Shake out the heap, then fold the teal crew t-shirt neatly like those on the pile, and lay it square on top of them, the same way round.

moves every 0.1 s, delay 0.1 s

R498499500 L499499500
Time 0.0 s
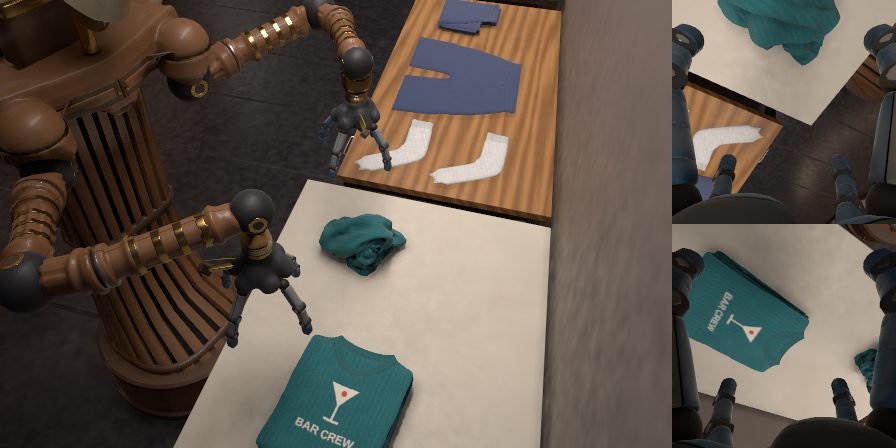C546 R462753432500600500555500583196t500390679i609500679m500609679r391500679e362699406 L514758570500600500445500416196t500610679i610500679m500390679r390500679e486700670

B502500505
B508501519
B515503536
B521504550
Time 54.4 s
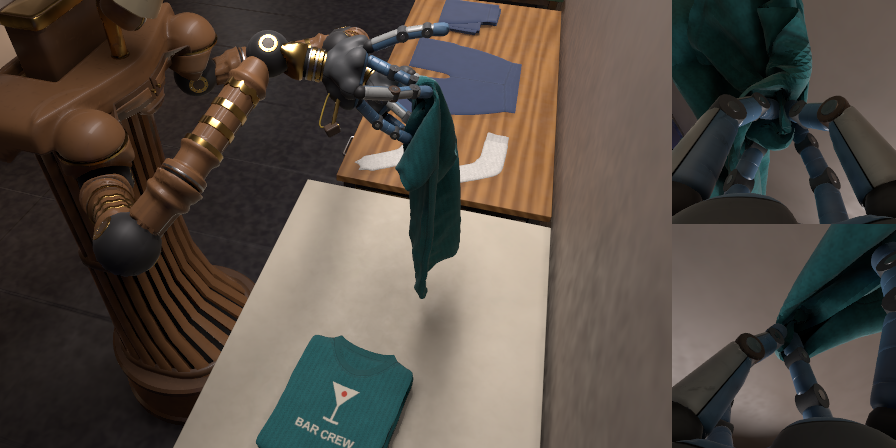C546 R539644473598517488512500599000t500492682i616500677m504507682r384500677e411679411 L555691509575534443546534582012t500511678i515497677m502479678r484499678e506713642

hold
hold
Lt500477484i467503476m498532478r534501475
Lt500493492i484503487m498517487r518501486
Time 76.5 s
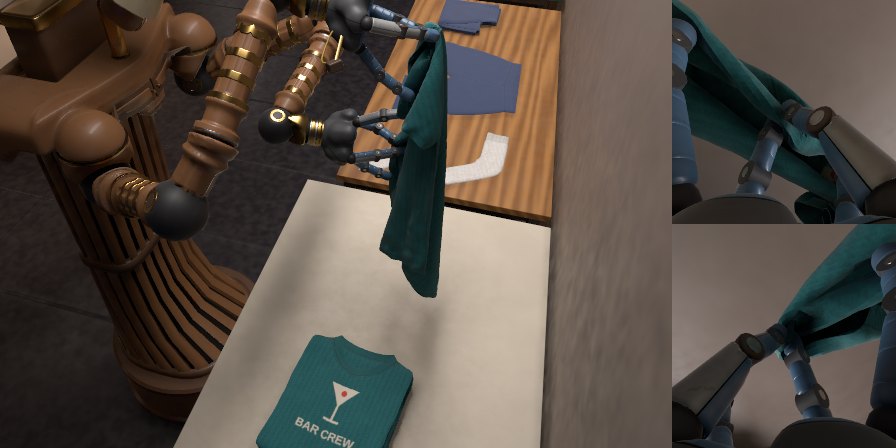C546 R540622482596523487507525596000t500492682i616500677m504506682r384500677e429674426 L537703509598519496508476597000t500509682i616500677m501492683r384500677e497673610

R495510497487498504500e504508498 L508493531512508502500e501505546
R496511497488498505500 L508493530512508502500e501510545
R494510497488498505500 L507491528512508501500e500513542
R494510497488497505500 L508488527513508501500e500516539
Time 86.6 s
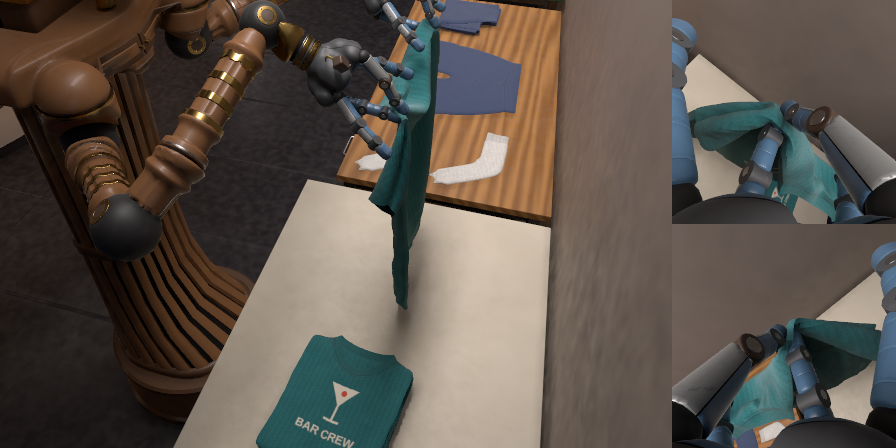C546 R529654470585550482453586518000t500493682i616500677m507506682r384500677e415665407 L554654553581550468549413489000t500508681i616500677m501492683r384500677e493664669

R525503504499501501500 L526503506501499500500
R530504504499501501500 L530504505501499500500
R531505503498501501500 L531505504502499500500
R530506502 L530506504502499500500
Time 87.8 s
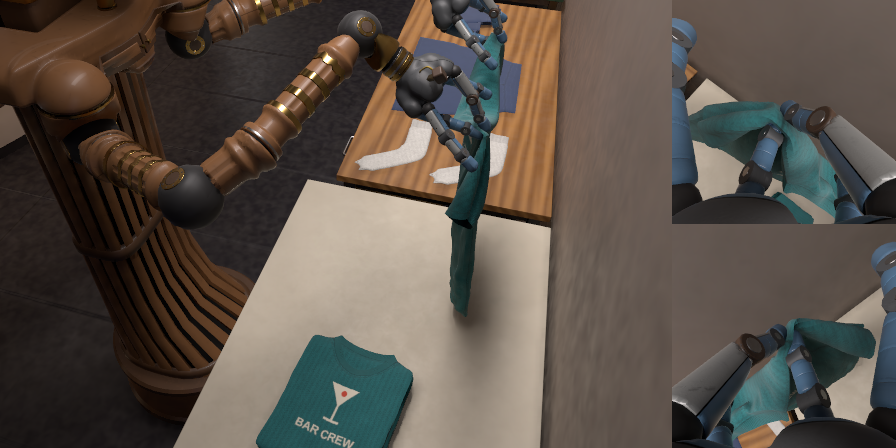C546 R570663469581554476449584516000t500493682i616500677m507506682r384500677e438664424 L595664554580554475552416485000t500508681i616500677m501491683r384500677e499670659

R533510489500500501500 L532510489
R534512488 L534512489500500500500e510505473
R533513489500500500500 L534513489500499500500e509502471
R530514489500500500500 L531513489500500500500e509506471
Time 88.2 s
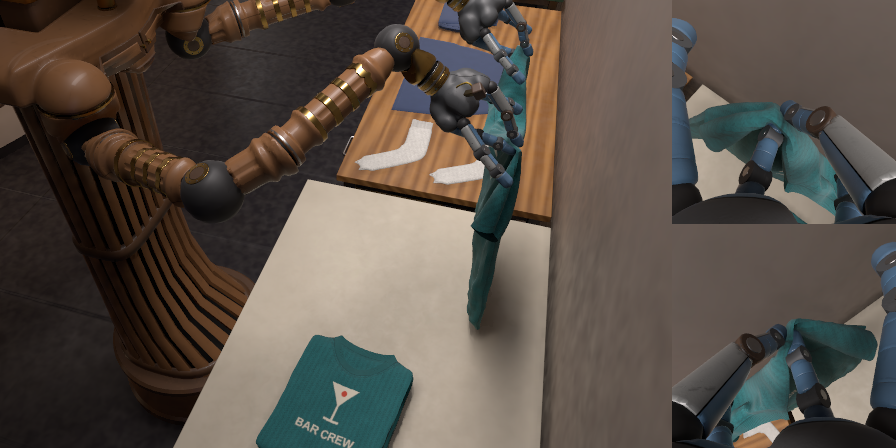C546 R586669464579555475447583516000t500493682i616500677m507506682r384500677e445667430 L611669549579556476553417484000t500508681i616500677m501491683r384500677e503672649

R526514490501500500500 L526513490500500501500
R520515493501500501500 L520515493
R512517496 L513516495501500500500
R503517499500500500500 L503516499501500501500
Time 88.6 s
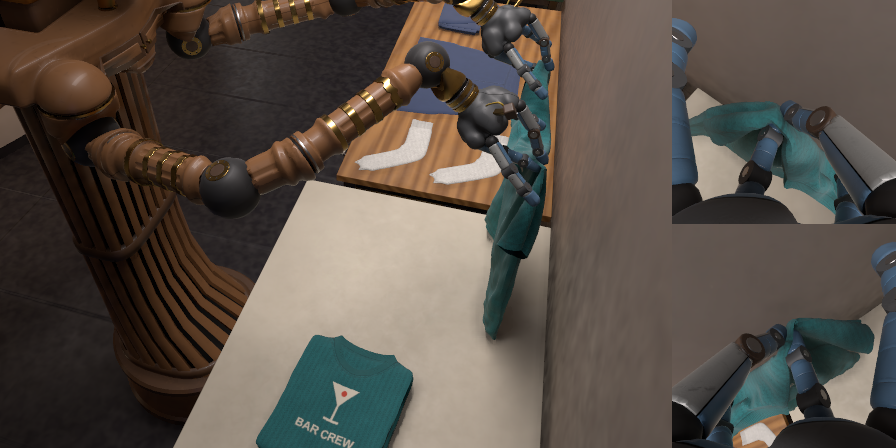C546 R597676461578558476445582517000t500493682i616500677m507506682r384500677e451671437 L623677545578558476555418483000t500508681i616500677m501491683r384500677e506674639

R494517501500500501500 L494517501500500501500
R486519503501500502500 L486519503500500501500
R481522505501500502500e494511490 L481521506500500502500
R477524506500500502500 L477523507501500502500
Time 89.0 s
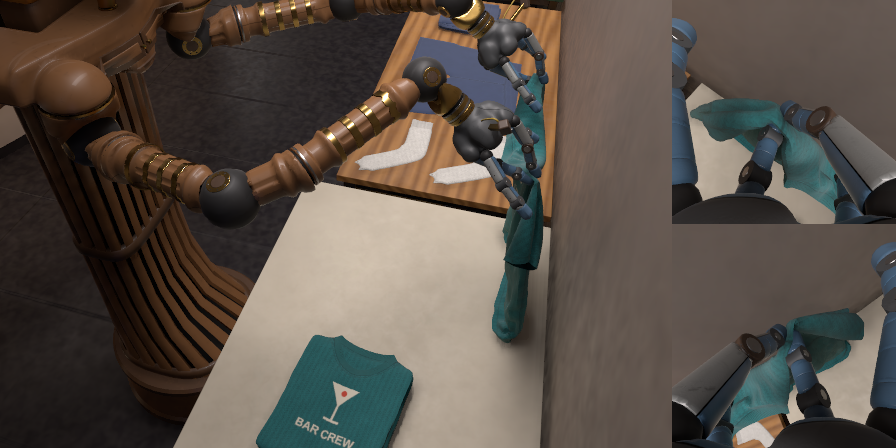C546 R594685462577559476443581517000t500493682i616500677m507506682r384500677e451675435 L620686546577559477557420483000t500508681i616500677m501491683r384500677e506678641

R474525507501500503500 L475525507501500502500
R473525508 L473525507501500503500e496512517
R472525508501500503500 L472525508501500503500
R472525508 L472524508501500503500
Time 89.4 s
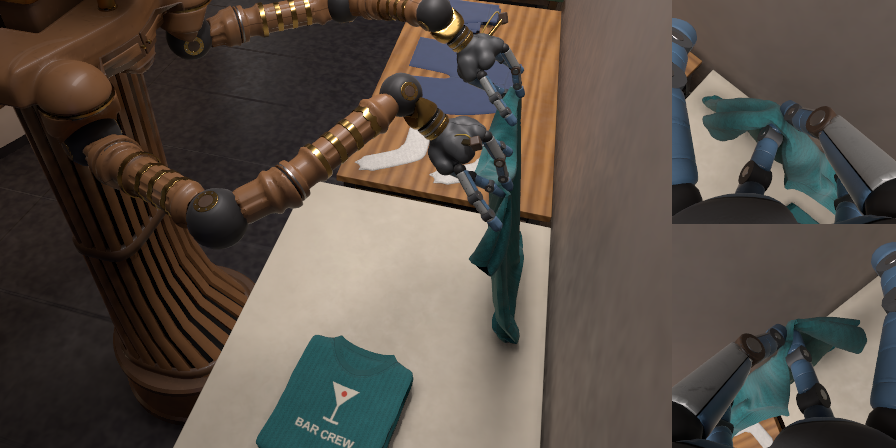C546 R583697465576561477442579518000t500492682i616500677m507506682r384500677e446681427 L609697550575562477559421482000t500508681i616500677m501491683r384500677e504684650

R473524507501500503500 L473524508501500503500
R475524507501500503500 L474524507501500503500
R477523507501500503500 L476523507501500503500
R478523506501500503500e494508494 L478523507501501503500
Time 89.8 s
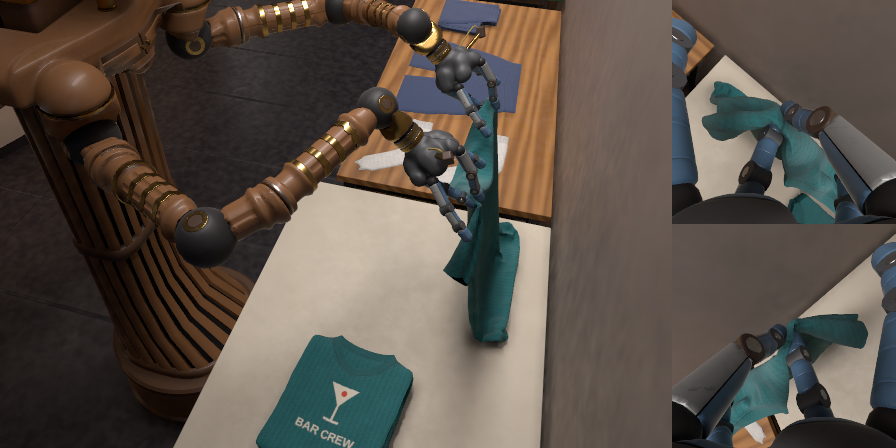C546 R572708469574564478439577519000t500492682i616500677m507506682r384500677e441687421 L597708553573564478562423481000t500507681i616500677m501491683r384500677e502690658

R477523506501500503500e494508494 L478523507500500503500
R477522507501500503500 L476522506500500503500
R477522506501500503500 L476521507501500503500
R476523506501500503500 L476522506501500503500
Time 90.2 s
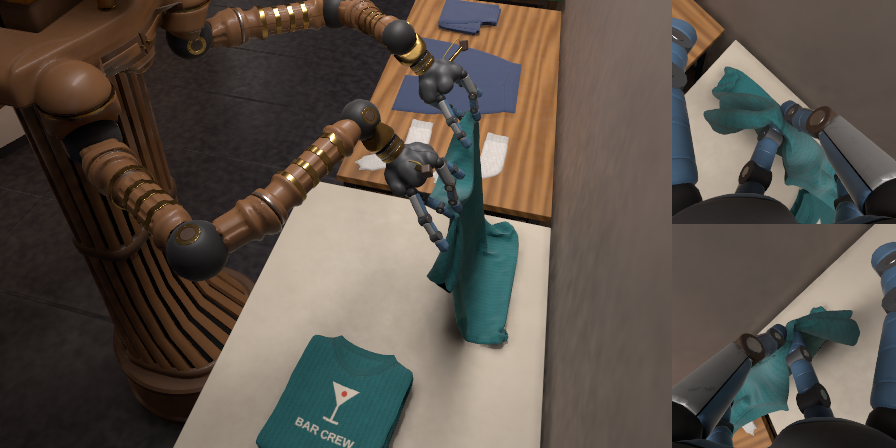C546 R562719472571567478436575519000t500492682i616500677m507506682r384500677e437691417 L587719556571567478564426481000t500507681i616500677m501491683r384500677e499697665

R476522506501500503500 L477522506501500503500
R477522507500500503500 L477522507501500503500
R477522507500500503500 L477522507501500503500
R477522507501500503500 L477522507
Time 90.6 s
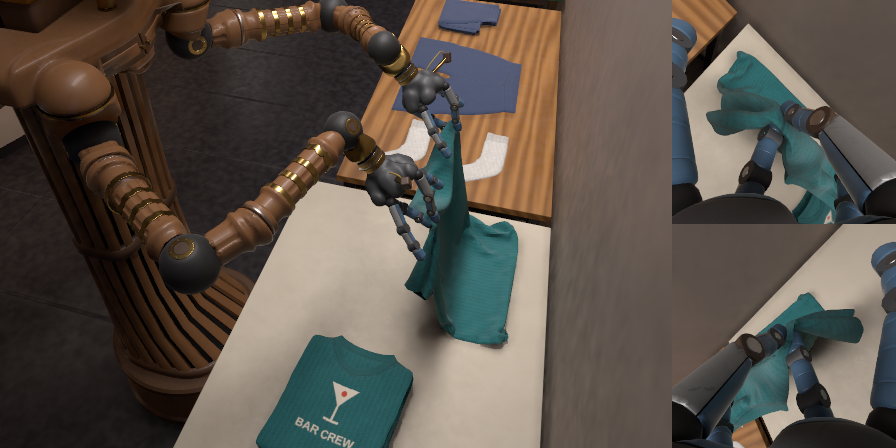C546 R552730475569569479434572520000t500492682i616500677m507506682r384500677e433697415 L577729560568570479567428480000t500508681i616500677m501491683r384500677e496702670

R477522507501501503500 L476522507501500502500
R477523506501501503500 L476522507501500503500
R477522506501500503500 L477522506501500503500
R476522506 L477521506501500503500e494509507
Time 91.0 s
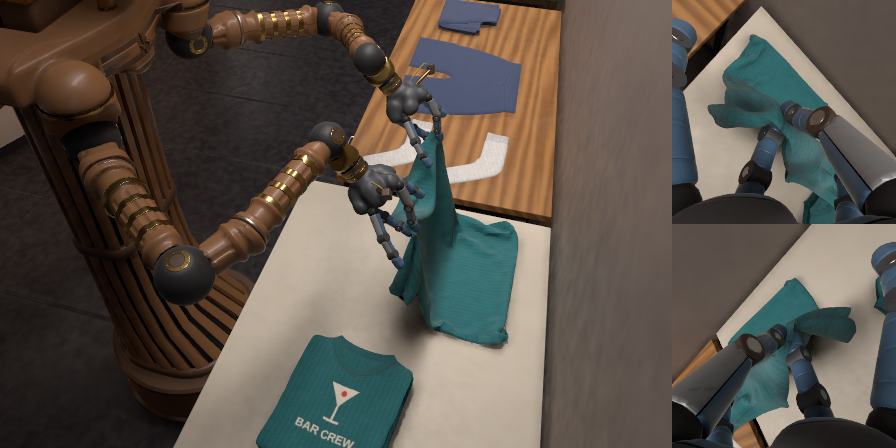C546 R542740478566572479431569521000t500492682i616500677m507506682r384500677e430703412 L567740563566572480569431479000t500508681i616500677m501491683r384500677e493709675

R476522507501500502500 L476522506501500503500
R477522507501500503500 L476522507501500502500
R477523507 L477523507501500502500
R477522507500500502500 L477522507501500502500
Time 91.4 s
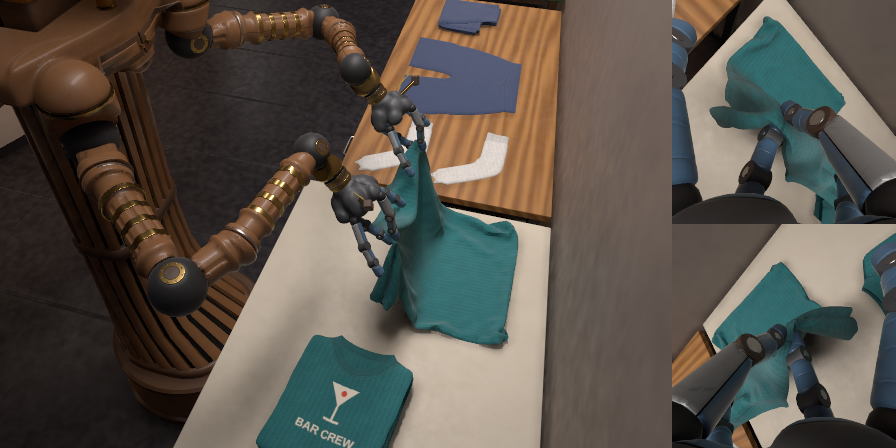C546 R532750481564574480429567522000t500492682i616500677m507506682r384500677e426709411 L557750566564574481571433478000t500508681i616500677m501491683r384500677e489714679

R477522507500500503500 L477521507501500502500
R476522507 L476522507
R477522506501500502500 L477522507500500502500
R477522506501500502500 L476522506501500503500
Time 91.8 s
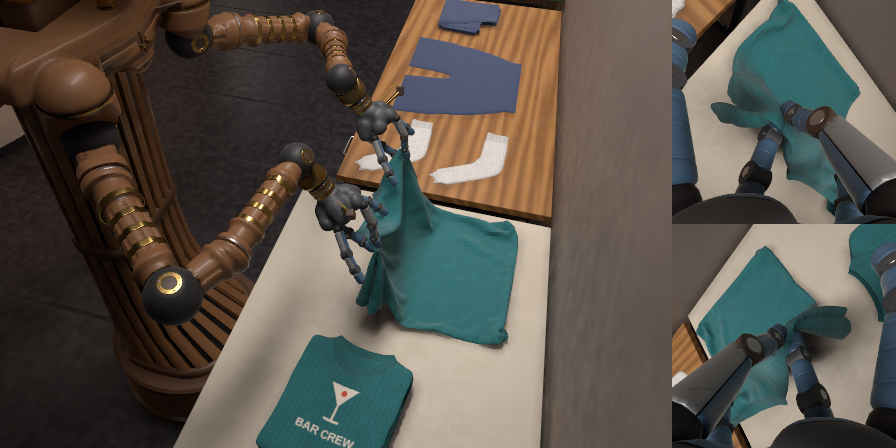C546 R521761484562576481428565522000t500492682i616500677m507506682r384500677e423715410 L547761569562576481573435478000t500508681i616500677m501491683r384500677e485720683

R476522507501500502500 L476522507501500503500
R476522507501501502500 L477522507501500502500
R477523507500500503500 L477522506501500502500
R477522507 L476522507
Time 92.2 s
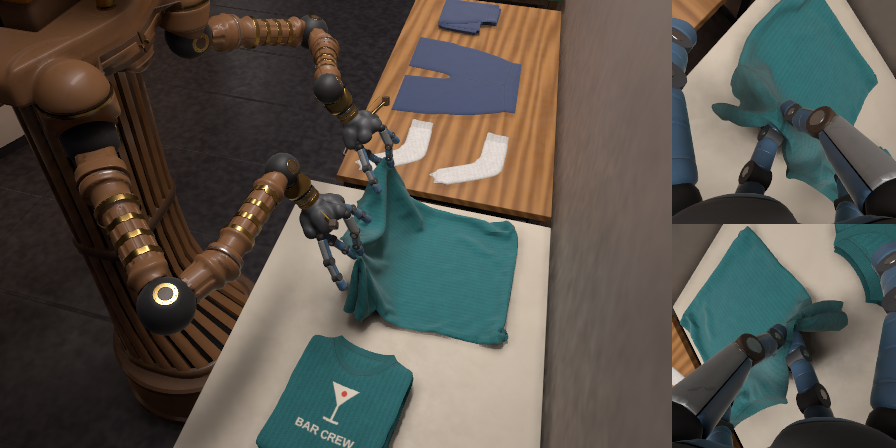C546 R511771487560578481426563523000t500492682i616500677m507506682r384500677e419721409 L537771572560578482575437477000t500508681i616500677m501491683r384500677e480726687

R476522507501500502500 L476522507501500502500
R476522507501501502500 L476522507501500503500
R477521506500501503500 L476521506
R478521506 L478520506500500502500
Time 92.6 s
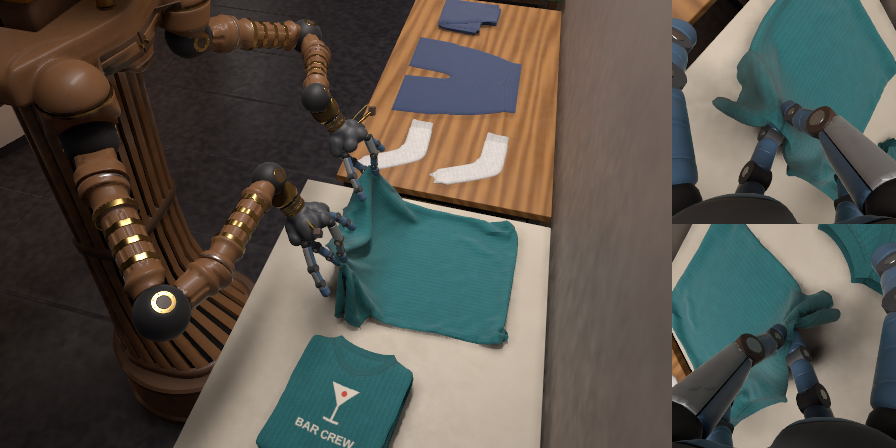C546 R501782490558579482424561523000t500492682i616500677m507506682r384500677e415727409 L526781575558580483576440477000t500508681i616500677m501491683r384500677e474732690

R480519506501500502500 L480518506
R485514505 L485514505501500501500
R490508503 L490508502501500501500
R494504500500500501500 L495504501
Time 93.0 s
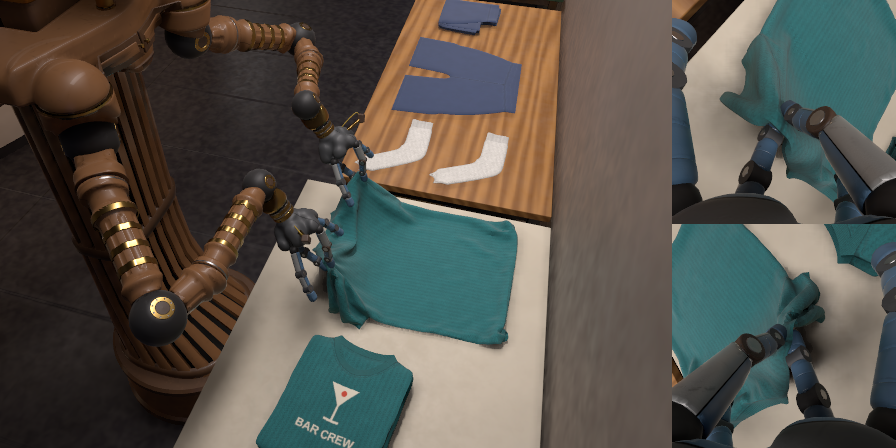C546 R494789493557581483423559524000t500492682i616500677m507506682r384500677e413732409 L519789577556581483577441476000t500508681i616500677m501491683r384500677e469736693

hold
R499499500
hold
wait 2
R500499499
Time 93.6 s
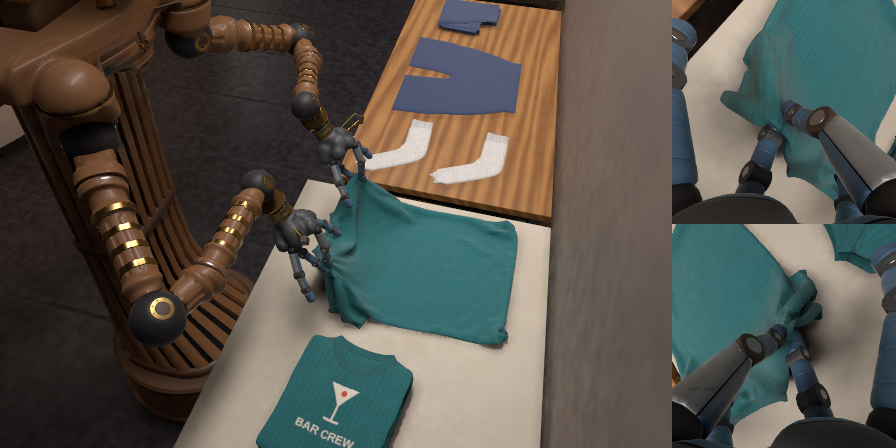C546 R493790493556581483423559524000t500492682i616500677m507506682r384500677e412733409 L518789578556581483578442476000t500508681i616500677m501491683r384500677e469736693

L499499499
R499500499
hold
hold
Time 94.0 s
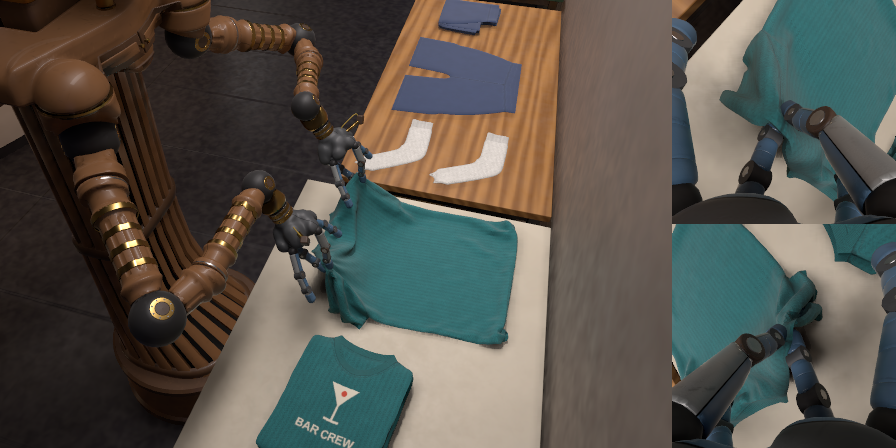C546 R493790492556581483423559524000t500492682i616500677m507506682r384500677e412733409 L518789577556581483578442476000t500508681i616500677m501491683r384500677e469736693

R499499500
hold
R498500501 L497500501
R496503502 L495503502
R492507503 L492507503
R488512505500500501500 L489511505500500501500e491509504
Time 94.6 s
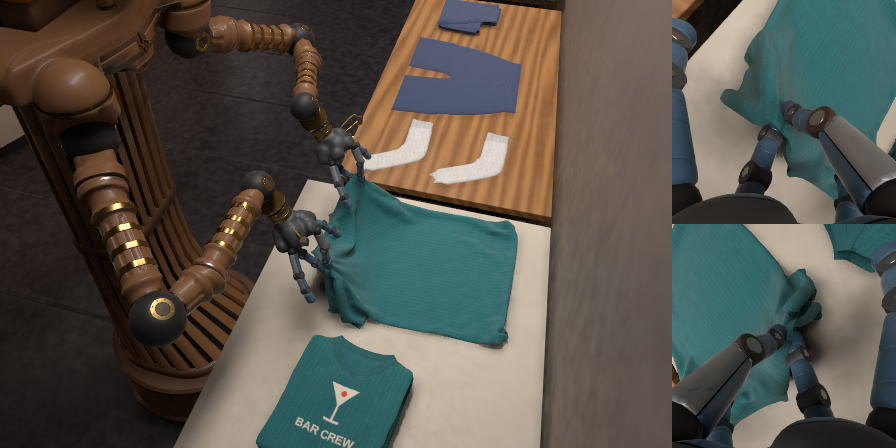C546 R492791493556581483423559524000t500492682i616500677m507506682r384500677e412733409 L517791578556581483578442476000t500508681i616500677m501491683r384500677e468737693

R485515507 L486514507
R484516508500500501500 L483517508500500501500
R483517508501500502500 L482517508501500501500
R482517507 L482516507501500502500
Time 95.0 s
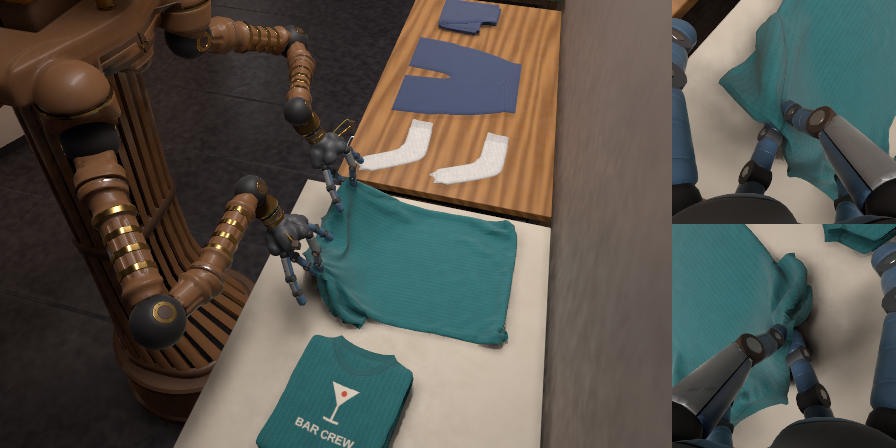C546 R486798496555582483422557524000t500492682i616500677m507506682r384500677e411737411 L511798581555582483578443476000t500508681i616500677m501491683r384500677e463740696

R481517507 L482516507
R481516507500500501500 L482516507
R482516507500500502500 L481516507501500501500
R481516506e493512504 L481516506501500502500e488507504
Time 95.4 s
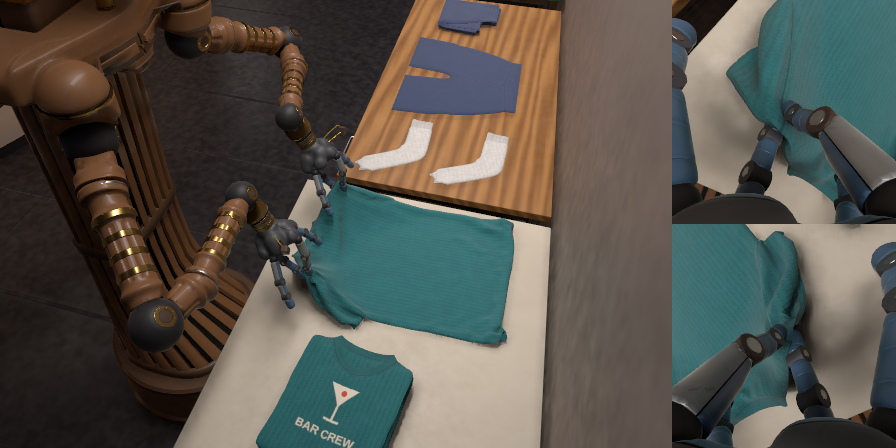C546 R478806499553583483421556524000t500492682i616500677m507506682r384500677e409742412 L503805584553583484579444476000t500508681i616500677m501491683r384500677e458743699

R481516506501500502500 L481516506500500502500e486508504
R480516506 L480515506500500502500e488506505
R480515506500500502500 L480514506501500502500
R480514506500500502500 L480514506501500502500
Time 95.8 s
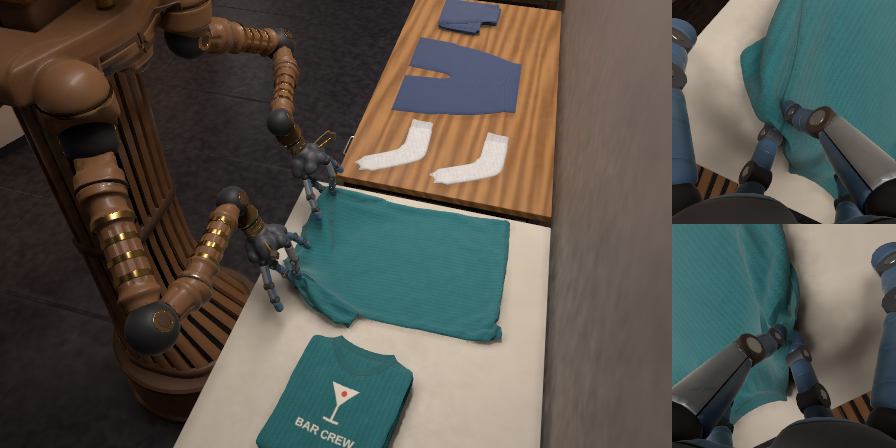C546 R470813502552584484420554524000t500492682i616500677m507506682r384500677e406747413 L495813587551584484581446475000t500508681i616500677m501491683r384500677e451746702

R480515506501500502500 L480515506501500502500
R479515505501500502500 L479514506501500502500
R479513505 L480513505500500502500e488505504
R481512506500500502500 L481512505500500502500e487505503
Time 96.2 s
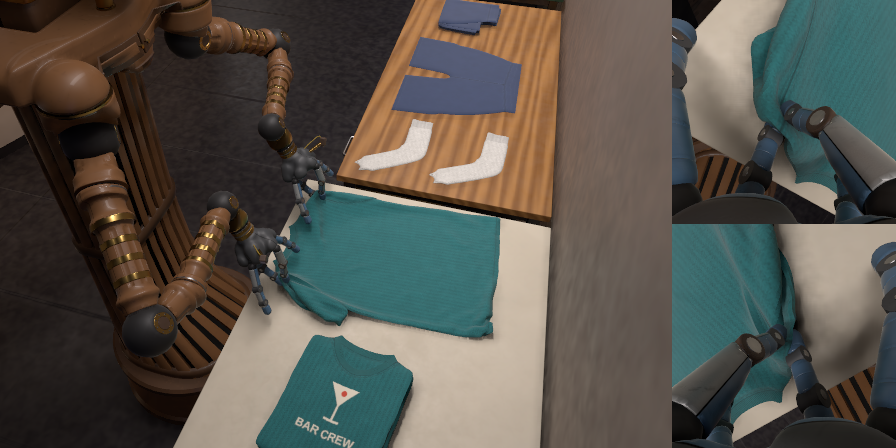C546 R461820505550586485418552525000t500492682i616500677m507506682r384500677e404750414 L486819590549586485582449475000t500508681i616500677m501491683r384500677e448747703

R484511505 L483510505501500502500
R488508503 L488507503
R492504501501500501500 L492505502
hold
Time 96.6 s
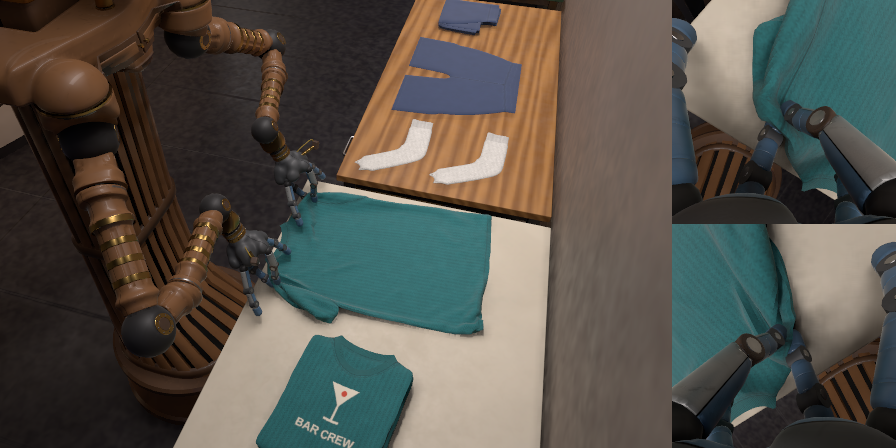C546 R455824507548586485417551525000t500492682i616500677m507506682r384500677e402753416 L480824592548587486583450474000t500508681i616500677m501491683r384500677e443748705

R499500500
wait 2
Rt500532479m495457469 Lt500469479m499546466
Rt500520486i508500496m495473483r492500496 Lt500481486i508500496m499532478r492500496
Rt500498494i520500489m494498493r481500490 Lt500503495i517500491m499504492r480500488
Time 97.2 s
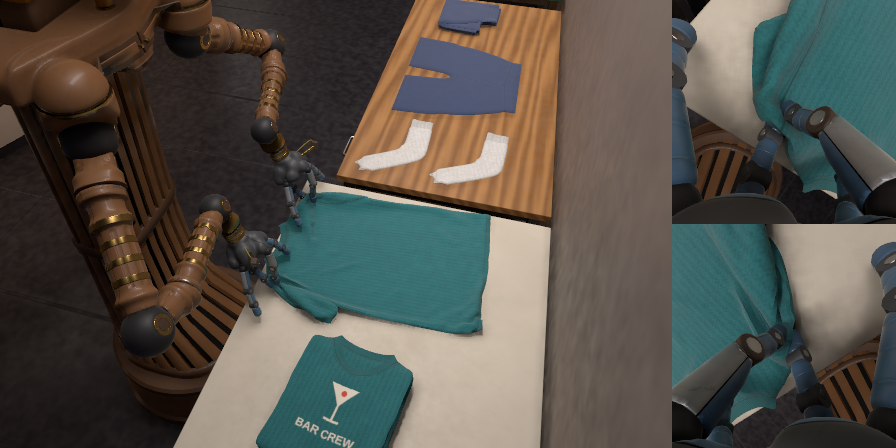C546 R455825507548587486417550525000t500492682i616500677m507506682r384500677e402753415 L479824592547587486583450474000t500508681i616500677m501491683r384500677e443748705

Rt500481498i522500486m493521499r477500486 Lt500518499i528500482m499481497r479500488
Rt500479499i520500487m492526498r479500486 Lt500523499m499478498r484500489
Rt500477499i514500490m493530498r486500488 Lt500523500i515500488m499473497r486500489
Rt500491499i509500493m498514499 Lt500509499m500487499r494500494
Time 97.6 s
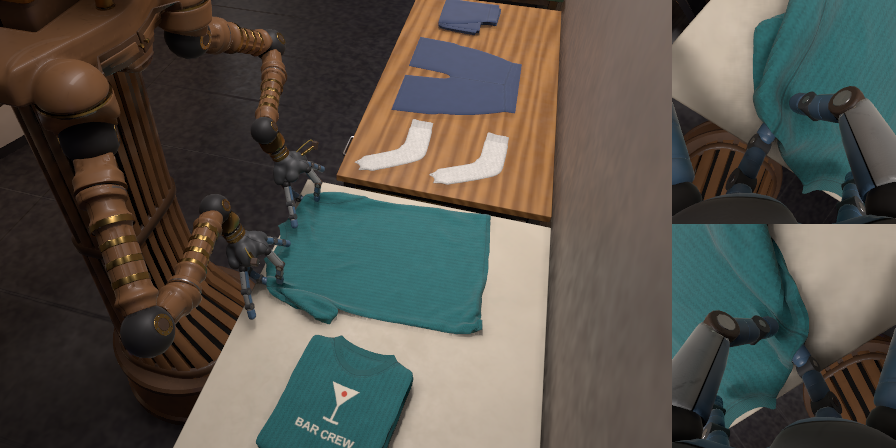C546 R455825507548587486417550525029t500474680i640500662m500522679r360500663e402753415 L479824592547587486583450474030t500526679i642500661m500476680r362500665e443748705

Rt500499499m500504500 Lt500501500m500497499r495500496
Ri502500498m501498501 Li501500499m500502501
hold
Lr495500496
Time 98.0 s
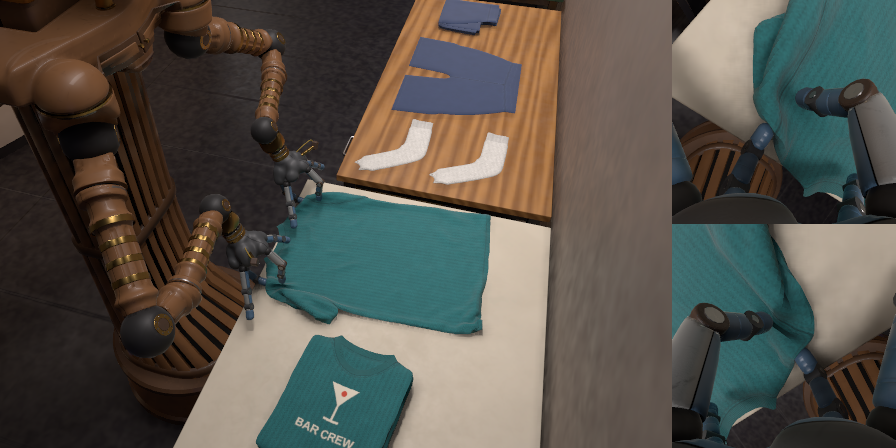C546 R455825507548587486417550525042t500470679i644500659m500531679r355500657e402753415 L479824592547587486583450474042t500531679i646500657m500469678r359500662e443748705

Ri503500497 Lr495500496
hold
hold
hold
hold
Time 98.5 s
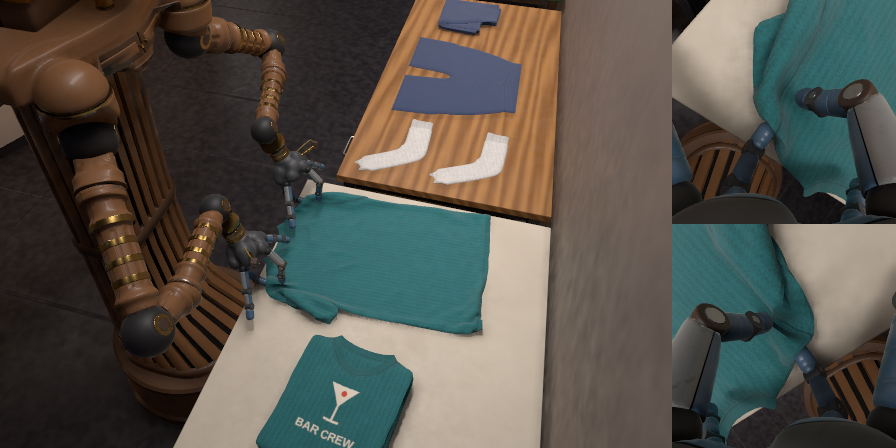C546 R455825507548587486417550525041t500470679i644500660m500530678r354500657e402753415 L479824592547587486583450474041t500530679i646500657m500470678r354500658e443748705

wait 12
R497499501500500502500 L497498500500500502500
R494498501501500505500 L494497501501500505500
R492495501503500508500e495500499 L492495503503500508500
R491492501504501511500 L491493504504500511500
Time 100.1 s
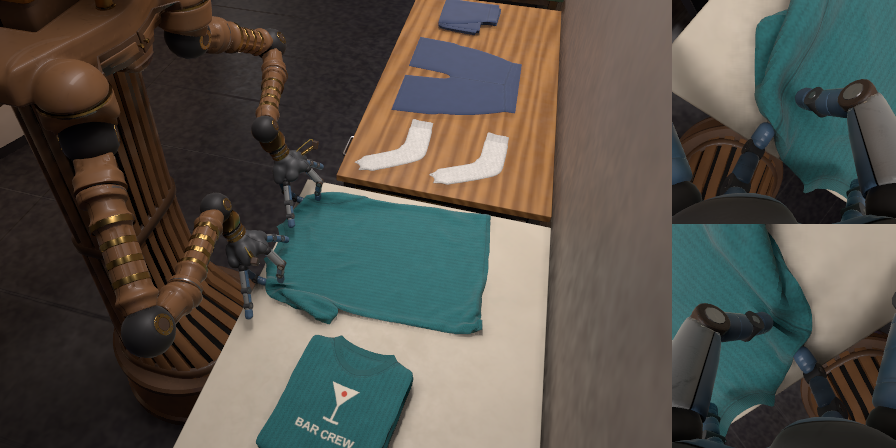C546 R453824507544588486415547525041t500470679i644500660m500530678r354500657e402753415 L478824592544589486585454474041t500530679i646500657m500470678r354500657e444747705

R491489501504501514500 L492489503504500514500e517492494
R493486500504501515500 L494486503505499515500e518494493
R495482499505503514500 L497482503504496515500
R497477498505506513500 L499477503504493514500
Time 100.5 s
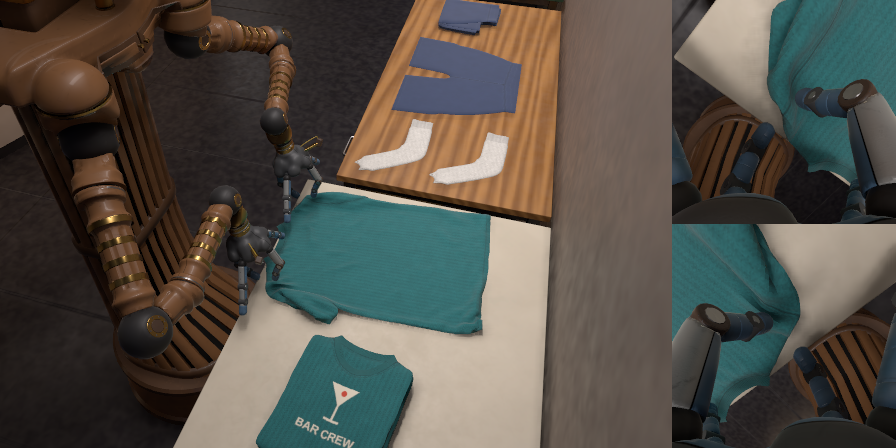C546 R449820508526596491408528529041t500470679i644500660m500530678r354500657e401752414 L474819594526596492592473472041t500530679i646500657m500470678r354500657e450744703

R497473496505507513500e505493497 L500473504504493514500
R498474495505507513500e512479492 L501474504503494513500
R499484496503504508500e511481493 L501483503502496508500
Re505492498 L500494501501498503500
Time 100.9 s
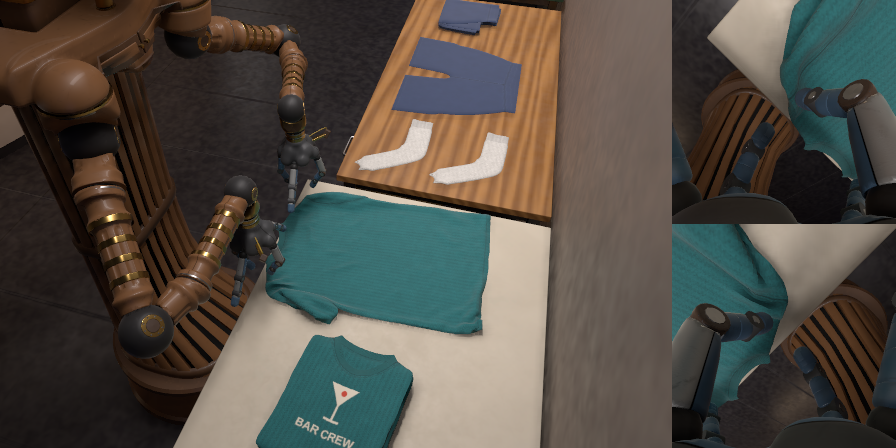C546 R448809506506600498408507539041t500470679i644500660m500530678r354500657e403747412 L474809596506600498598494481041t500530679i646500657m500470678r354500657e457741700

R499499500
hold
R499498499500501500500t500496500m500503500 L499498500500499500500t500503500m500496500
R499491496501506502500t500491500m500509500 L500491502501495502500t500509500m500491500
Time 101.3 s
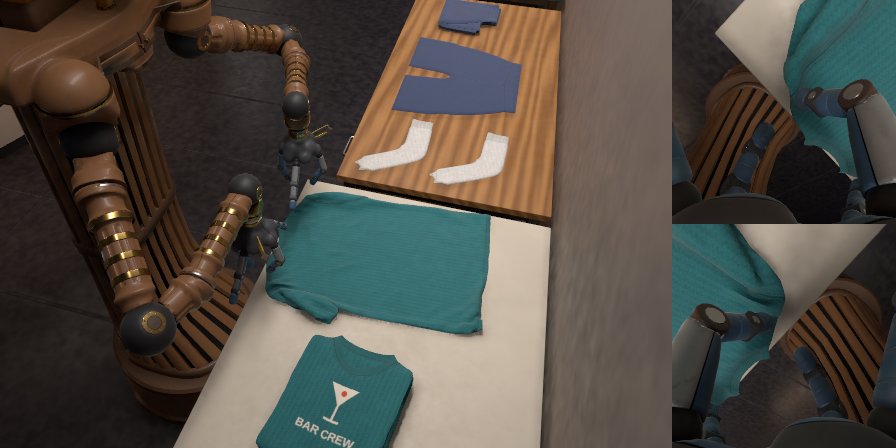C546 R448808506504600498408504540041t500470679i644500660m500530678r354500657e404745412 L474807596504600499598496483041t500530679i646500657m500470678r354500657e458741700

R498483493502511504500t500486500m500514500e501489494 L502483505501490504500t500514500m500486500
R497480491501514503500t500483500m500518500e504479490 L503480506500486503500t500517500m500482500e504489503
R498480491500515501500t500482500m500519500e501483492 L503480507500485501500t500518500m500481500e507479506
R498481490500515500500t500482500m500519500e498482491 L503480508501485500500t500518500m500481500e504484505
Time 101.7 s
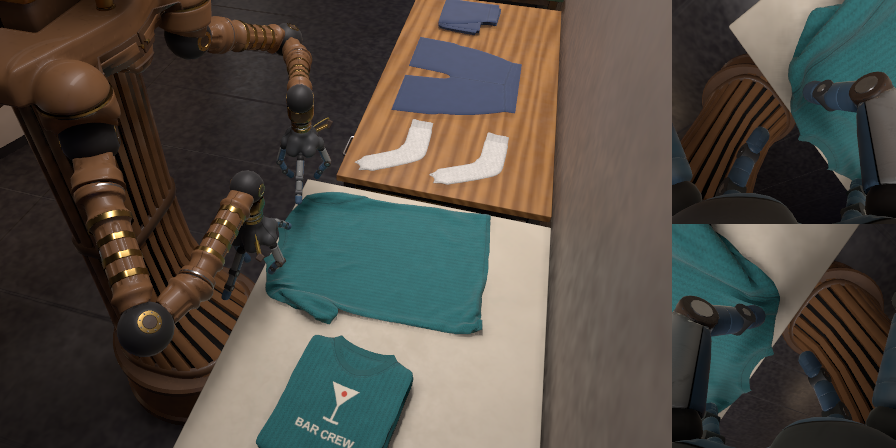C546 R447802504500600500415500553067t500456679i644500660m500542678r354500657e404741409 L475801598500600500600500497067t500544679i646500657m500458678r354500657e458739701

R498482488500515500500t500482500m500519500e498476489 L504481507500484500500t500518500m500481500e500492504
R499481486500515500500t500482500m500519500e496479489 L505482507500484500500t500518500m500481500e502485506
R499482486500515500500t500482500m500519500e494479489 L506482508500485500500t500518500m500481500e506476506
R500483485500516500500t500486500m500515500e494474488 L507482508500485500500t500514500m500485500e503481506
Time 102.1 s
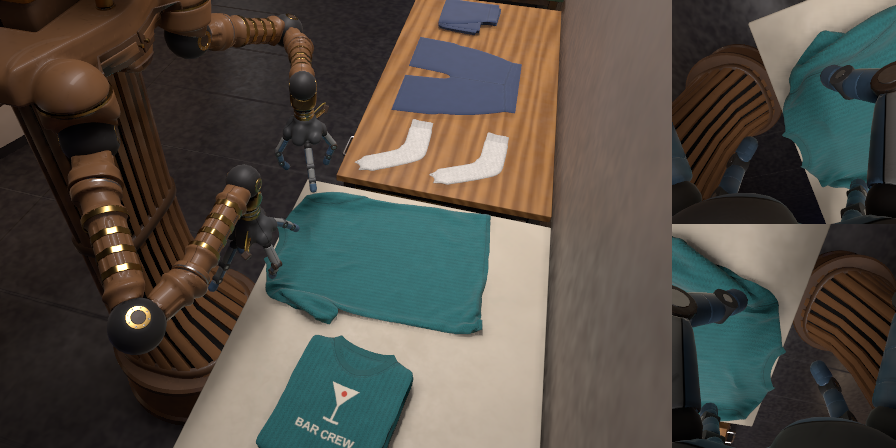C546 R447793498500600500431500572112t500434679i644500660m500565679r354500657e403732405 L477793602500600500598500522112t500566679i646500657m500435679r354500657e459732704

R500484483500516500500t500492500e490479490 L508483508500485500500t500508500e500489504
R500484482500515500500 L509484509500485500500e501483504
R500485481500515501500 L509485509500485500500e502474507
R501486479500515501500 L510486510500485500500e500480505
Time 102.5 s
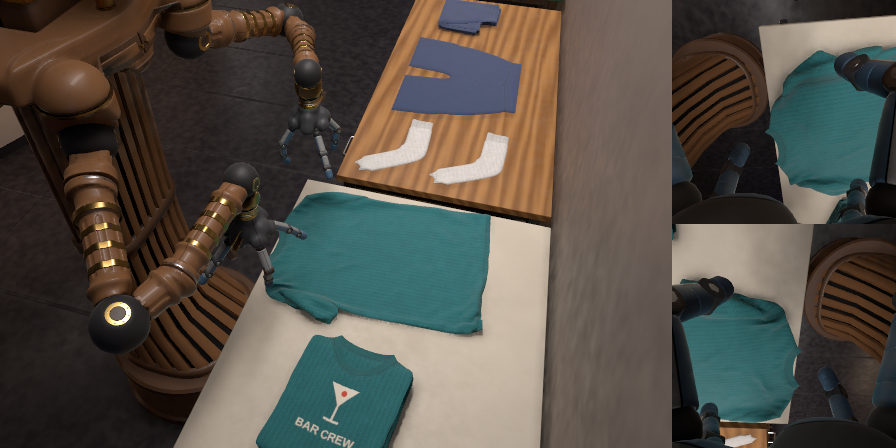C546 R447786491501600500450501587139t500420679i644500660m500579679r354500657e397724400 L481785605500600500590500544139t500580679i646500657m500421679r354500657e459724707

R502487479500515500500 L512487510500485500500e498489504
R502488478500515500500 L512488510500484500500e497495503
R502488477500515500500 L512488511500485500500
R502490477500514500500e483482492 L512490511500486500500
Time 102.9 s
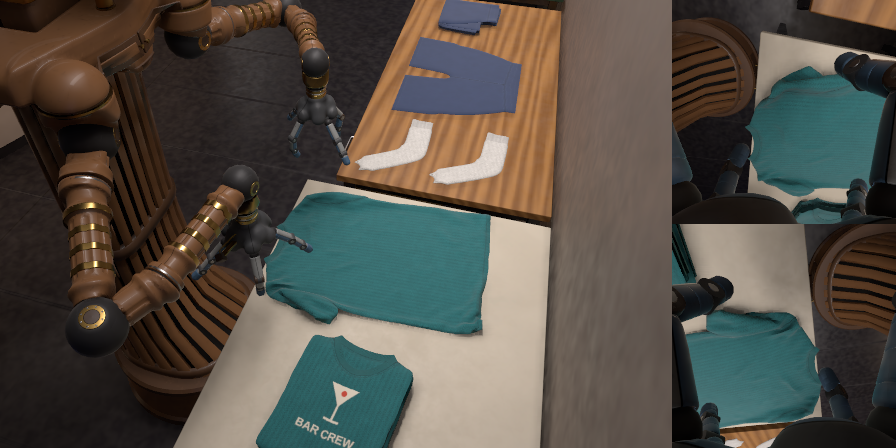C546 R448780481500600500473500596140t500420679i644500660m500579679r354500657e389721397 L487779610500600500576500565140t500580679i646500657m500421679r354500657e457718710

R502492478499513500500e487472491 L511492509501487500500
R502494483499510500500e491480494 L509494507501490500500
R501496489500506500500e493493497 L506496505500494500500
R500498495500503500500e497499499 L502498503
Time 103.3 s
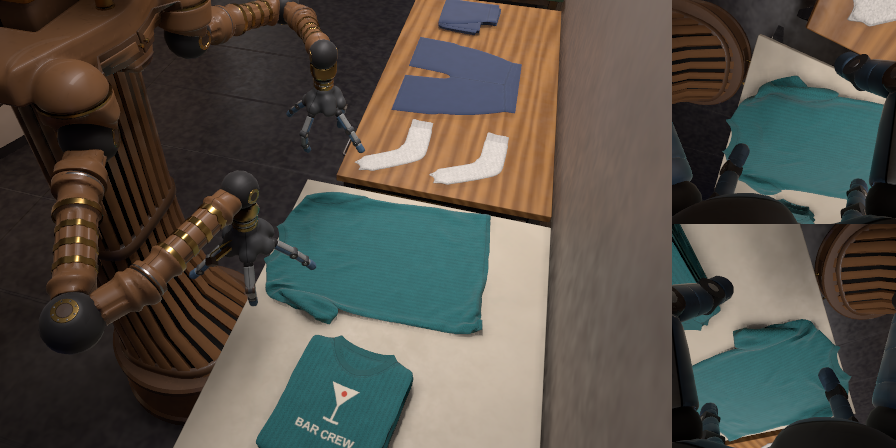C546 R449776472500600500492500600140t500420679i644500660m500579679r354500657e382713394 L492776614499600500562500578140t500580679i646500657m500421679r354500657e456716711

R499499499
hold
hold
L499499499
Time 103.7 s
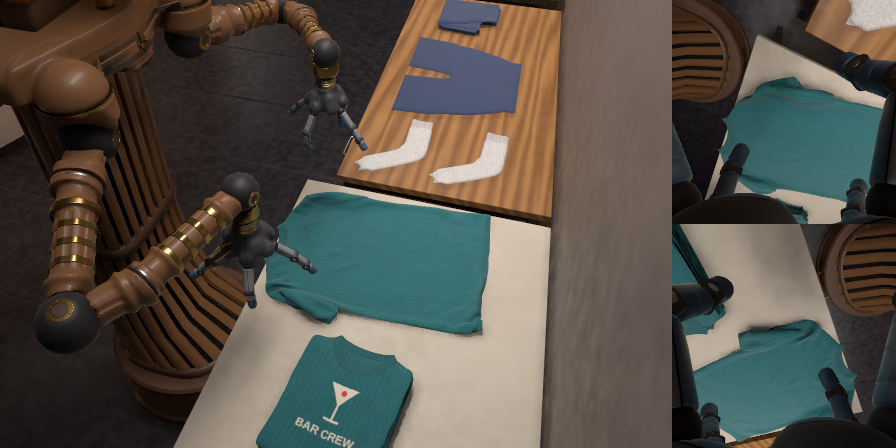C546 R450776471500600500495500600140t500420679i644500660m500579679r354500657e381713393 L493776615499600500561500580140t500580679i646500657m500421679r354500657e455716711

L499499498 B500500501
L499500498 B500500502
L499500497 B501501503
L499499495 B501502505
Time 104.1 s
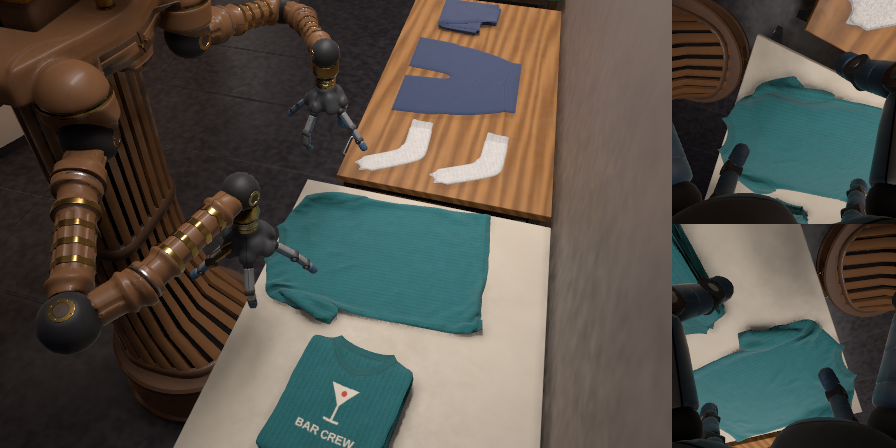C546 R450776471500600500495500600140t500420679i644500660m500579679r354500657e381713393 L493776614499600500560500580140t500580679i646500657m500421679r354500657e456716711

L500499494500501500500 B501502506
L500500493500502500500 B501502507
L499500490500502499500 B502502509
L499499489500502499500 B502502510
